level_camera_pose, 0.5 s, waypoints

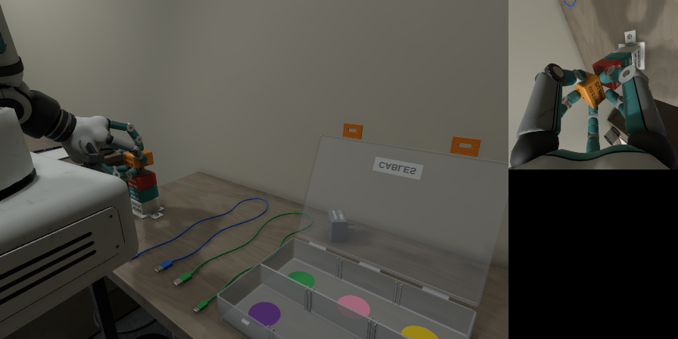R -283 224 696, 51 63 58, -84 24 48, 45, tips 0 -31 146, 28 -9 145, 17 24 146, -18 25 146, -29 -9 145. Base. Camera 1120, -1 35 94, 100 4 0
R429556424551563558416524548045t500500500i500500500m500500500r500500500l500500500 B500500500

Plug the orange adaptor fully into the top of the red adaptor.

R429559424551563558416524548030t500509496i495500498m494494497r508491495l505502498
